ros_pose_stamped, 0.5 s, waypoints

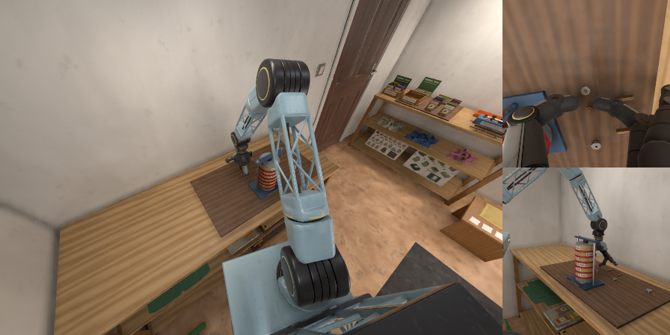R 717 25 53, 0 0 -100, 100 8 0, 21, tips 0 -24 158, 30 125 157, 0 21 160, -30 122 159. Head -17 48. Camera 15 180 885, 64 -20 -74, -29 -96 0
pose: {position: {x: 0.7175, y: 0.0247, z: 0.0534}, orientation: {x: 0.677, y: 0.736, z: 0.001, w: 0.001}}
gripper: {position: 0.0214}
thumb: {thumb_x: 0.0000, thumb_y: -0.0237, thumb_z: 0.1579}
index: {index_x: 0.0303, index_y: 0.1249, index_z: 0.1566}
middle: {middle_x: 0.0000, middle_y: 0.0210, middle_z: 0.1603}
ring: {ring_x: -0.0303, ring_y: 0.1223, ring_z: 0.1591}
head: {pan: -0.297, tilt: 0.838}

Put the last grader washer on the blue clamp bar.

pose: {position: {x: 0.7165, y: 0.0250, z: 0.0237}, orientation: {x: 0.677, y: 0.736, z: 0.001, w: 0.000}}
gripper: {position: 0.0215}
thumb: {thumb_x: 0.0000, thumb_y: -0.0242, thumb_z: 0.1579}
index: {index_x: 0.0303, index_y: 0.1259, index_z: 0.1560}
middle: {middle_x: 0.0000, middle_y: 0.0208, middle_z: 0.1602}
ring: {ring_x: -0.0303, ring_y: 0.1249, ring_z: 0.1567}
